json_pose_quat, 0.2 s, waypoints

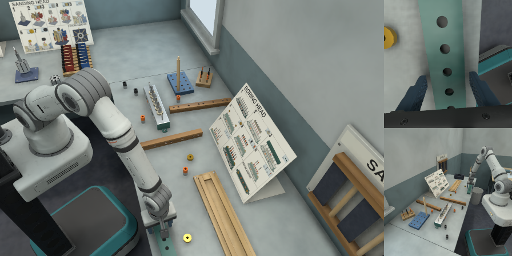R 160 -512 28, 0 0 -100, -91 41 0, 63. Base. Camera -95 -858 1019, 51 45 -73, 69 -72 4
{"arm": {"position": [0.160, -0.512, 0.028], "rotation": [0.001, -0.544, 0.839, 0.002], "gripper": 0.063}, "base": [0.000, 0.000, 0.000]}

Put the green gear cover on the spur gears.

{"arm": {"position": [0.160, -0.512, 0.019], "rotation": [0.000, -0.544, 0.839, 0.001]}}
